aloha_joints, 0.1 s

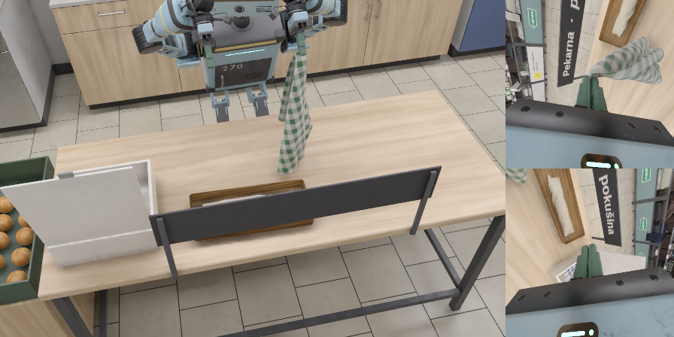R joints 159 30 -79 76 83 -97 -43, 596 -194 504, 69 -1 -72, 72 -3 69, 1. L joints 158 20 -79 70 83 -97 -42, 603 120 502, 68 -1 -73, -73 2 -69, 2. Torso joints 363. Base. Camera 1953 -321 1386, -69 13 -71, 22 98 -3
[2.760, 0.342, -1.372, 1.226, 1.441, -1.687, -0.724, 0.02, 2.769, 0.517, -1.378, 1.331, 1.453, -1.699, -0.746, 0.01, 0.363, 0.000, 0.000, 0.000]

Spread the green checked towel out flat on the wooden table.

[2.760, 0.343, -1.372, 1.228, 1.440, -1.686, -0.724, 0.00, 2.769, 0.517, -1.378, 1.331, 1.453, -1.699, -0.746, 0.05, 0.363, 0.000, 0.000, 0.000]
